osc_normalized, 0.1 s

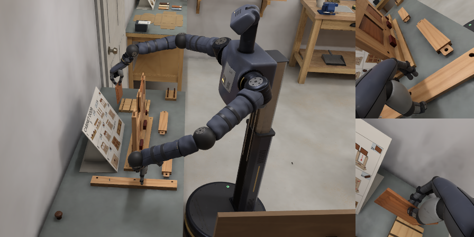R 625 -455 222, -5 12 -99, 96 -26 -8, 0, tips 16 38 124, 24 54 125, 9 53 125, -10 42 56, -22 42 51. L 575 192 59, 0 1 -100, 26 97 1, 59, tips 15 -10 124, 24 -83 125, 7 -84 126, -10 -40 66, -21 -39 60. Base. Camera 759 1440 1268, -22 -80 -56, -97 23 5

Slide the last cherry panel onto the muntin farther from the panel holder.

[0.035, 0.114, 0.096, 0.028, 0.028, 0.000, 1.00, 0.000, 0.000, 0.000, 0.000, 0.000, 0.000, 0.000, 0.000, 0.000, 0.000, 0.000, 0.000, 0.000, 0.000, 0.000, 0.000, 0.000, 0.000, 0.000, 0.000, 0.000, -0.23, 0.000, 0.000, 0.000, 0.000, 0.000, 0.000, 0.000, 0.000, 0.000, 0.000, 0.000, 0.000, 0.000, 0.000, 0.000, 0.000, 0.000, 0.000]
